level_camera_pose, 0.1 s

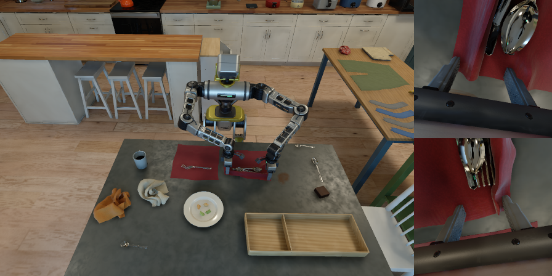R 120 1197 1008, 0 100 -2, -6 -2 -100, 60. L 371 1197 967, 0 100 0, 6 0 100, 72. Base. Camera 1210, -1 68 73, 100 1 0
R530799502500600498494498400060 L593799492500600500506500600072 B500500500

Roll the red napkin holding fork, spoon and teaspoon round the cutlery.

R530800501500600499494499400060 L593800492500600500506500600072
